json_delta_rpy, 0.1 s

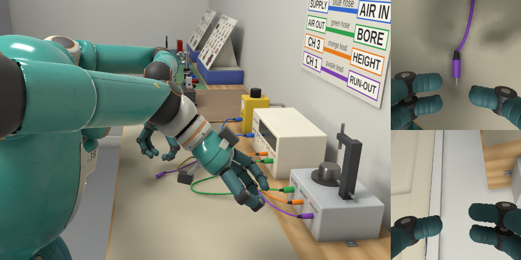R 469 -372 175, 71 -22 -67, 27 96 -3, 23, tips 0 -21 130, 12 19 130, -12 20 131. L 315 77 58, 0 -1 -100, 72 -69 0, 23, tips 0 20 129, 12 -20 131, -12 -19 130. Base. Camera 272 -952 512, 13 93 -34, 99 -13 2

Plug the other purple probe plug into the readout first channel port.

{"left": {"position": {"x": 1.4, "y": 1.0, "z": -6.6}, "rotation": {"roll": 0.0, "pitch": 0.0, "yaw": -0.3}}}
